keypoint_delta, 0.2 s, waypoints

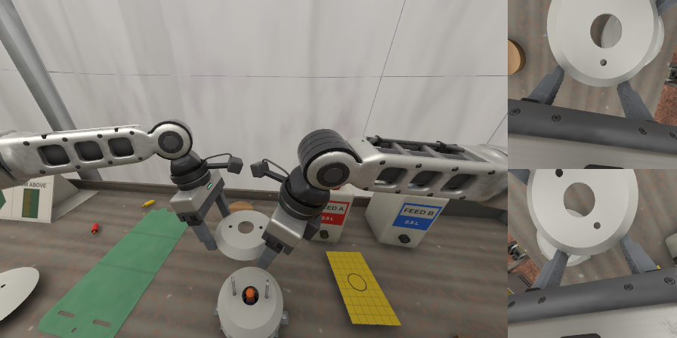R 37 291 224, -26 96 14, 46 -1 89, 76. L -76 292 265, 29 96 -5, -20 1 -98, 77. Base. Camera 458, 0 48 88, 100 0 0

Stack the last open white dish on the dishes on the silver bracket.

R506478454497497506497499496 L511478452507497501501499493 B500500500
